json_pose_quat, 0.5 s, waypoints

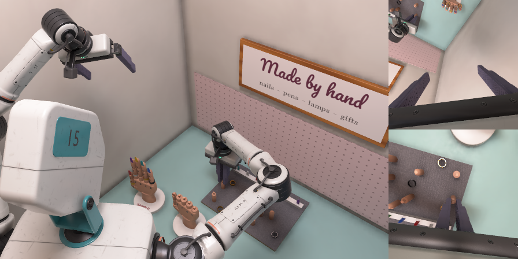R 526 -314 859, 0 0 -100, 48 88 0, 13. L 496 15 1379, 56 -10 -82, -5 99 -15, 128. Base. Camera -338 -342 1930, 73 11 -68, 9 -99 -6
{"right": {"position": [0.526, -0.314, 0.859], "rotation": [0.001, 0.248, 0.969, 0.001], "gripper": 0.013}, "left": {"position": [0.496, 0.015, 1.379], "rotation": [0.292, -0.045, 0.953, -0.064], "gripper": 0.128}, "base": [0.000, 0.000, 0.000]}

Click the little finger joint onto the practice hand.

{"right": {"position": [0.526, -0.314, 0.852], "rotation": [-0.001, 0.248, 0.969, 0.001], "gripper": 0.000}}
